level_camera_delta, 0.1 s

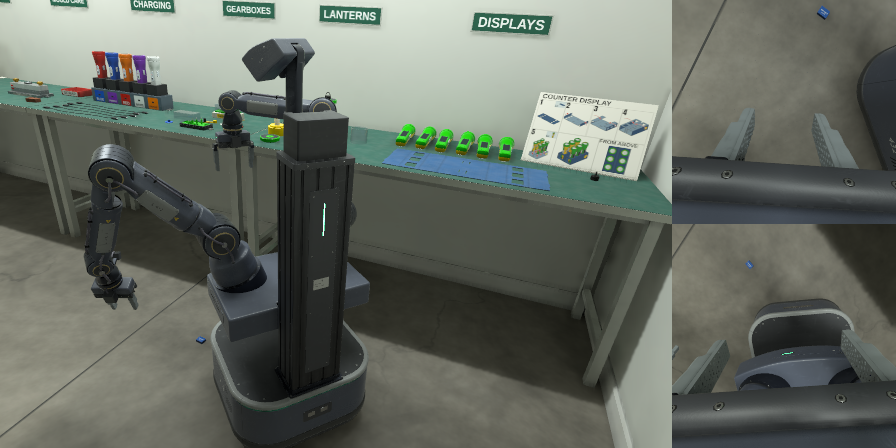R -338 483 1461, 0 100 0, 88 0 48, 110. L -630 852 1114, 2 94 35, 100 -3 3, 56. Base. Camera 1266, 2 43 90, 100 -5 0

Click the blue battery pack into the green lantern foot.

R500500500 L503541537504506500500
